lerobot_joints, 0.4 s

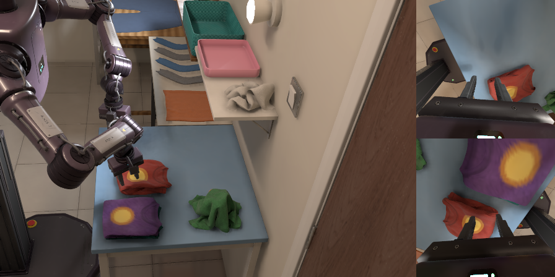R joints 54 46 -86 106 -63 -30 25, 392 -126 92, 10 14 -99, -90 -41 -15, 47. L joints 68 42 -103 115 -62 -27 45, 349 100 114, 6 -13 -99, 93 -34 11, 41. Torso joints 831. Base. Camera 410 -1249 1203, 17 76 -63, 99 -14 9
{"right_j1.pos": 54.0, "right_j2.pos": 45.5, "right_j3.pos": -86.3, "right_j4.pos": 106.1, "right_j5.pos": -62.9, "right_j6.pos": -29.6, "right_j7.pos": 24.8, "right_grip.pos": 42, "left_j1.pos": 68.3, "left_j2.pos": 42.1, "left_j3.pos": -102.7, "left_j4.pos": 114.7, "left_j5.pos": -61.5, "left_j6.pos": -26.6, "left_j7.pos": 45.3, "left_grip.pos": 37, "t1.pos": 831.0, "forward.pos": 0.0, "left.pos": 0.0, "turn_left.pos": 0.0}

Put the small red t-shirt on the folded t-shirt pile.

{"right_j1.pos": 49.2, "right_j2.pos": 47.9, "right_j3.pos": -84.8, "right_j4.pos": 107.9, "right_j5.pos": -57.2, "right_j6.pos": -31.6, "right_j7.pos": 33.7, "right_grip.pos": 40, "left_j1.pos": 63.9, "left_j2.pos": 35.1, "left_j3.pos": -102.2, "left_j4.pos": 108.4, "left_j5.pos": -55.8, "left_j6.pos": -30.3, "left_j7.pos": 53.5, "left_grip.pos": 37, "t1.pos": 830.3, "forward.pos": 0.0, "left.pos": 0.0, "turn_left.pos": 0.0}
